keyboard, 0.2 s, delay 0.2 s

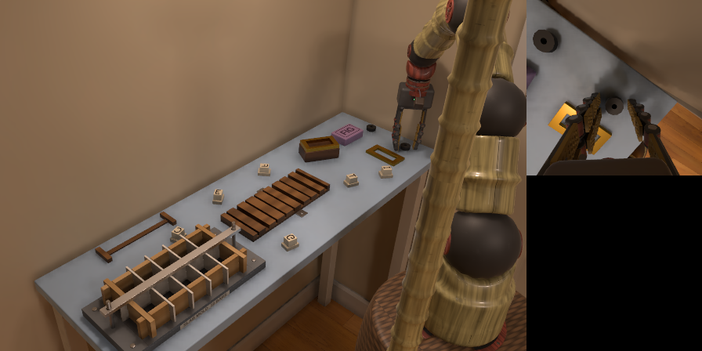R 437 807 1383, 0 100 0, 100 0 -10, 44. Camera 834, 1 56 83, 100 -2 0

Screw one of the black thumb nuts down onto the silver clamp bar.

> x40
